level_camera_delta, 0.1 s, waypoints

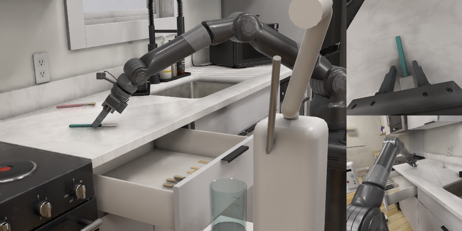R -275 394 1528, -65 76 4, 7 0 100, 42. Camera 574, -1 24 97, 100 4 0

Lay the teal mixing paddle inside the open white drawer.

R499501500500500500466
